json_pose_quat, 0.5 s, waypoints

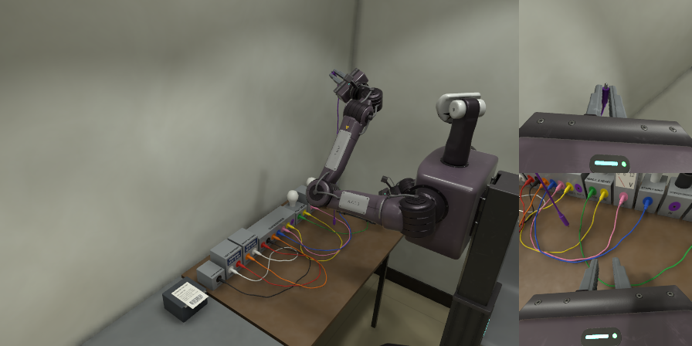R 424 -296 114, 69 32 -65, 42 -91 0, 22. L 527 -68 766, 91 -38 19, -40 -62 67, 11. Base. Camera -184 1227 1132, 56 -68 -47, -77 -63 -1
{"right": {"position": [0.424, -0.296, 0.114], "rotation": [0.091, -0.886, -0.196, -0.410], "gripper": 0.022}, "left": {"position": [0.527, -0.068, 0.766], "rotation": [0.420, 0.625, 0.113, 0.648], "gripper": 0.011}, "base": [0.000, 0.000, 0.000]}

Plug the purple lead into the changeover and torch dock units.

{"left": {"position": [0.526, -0.071, 0.765], "gripper": 0.000}}
